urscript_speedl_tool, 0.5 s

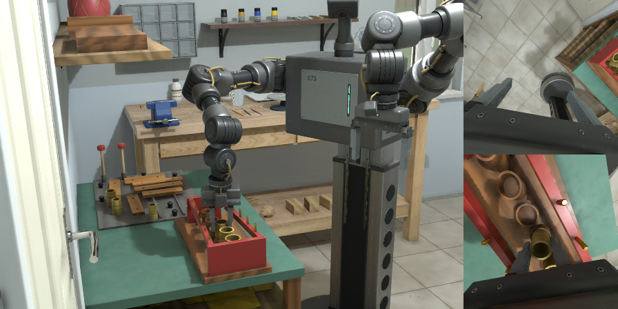R -49 656 1434, -1 100 0, 100 1 5, 37. L 323 376 1163, 0 100 0, -72 0 70, 110. Base. Camera 740, -1 29 96, 100 3 0

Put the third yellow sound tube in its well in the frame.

speedl(in_tool([-0.001, 0.000, 0.001, 0.00, 0.00, 0.00]), a=5) # right
rq_move(143) # right
speedl(in_tool([0.000, 0.000, 0.000, 0.00, 0.00, 0.00]), a=5) # left
rq_move(0) # left
set_base([0.000, 0.000, 0.000])
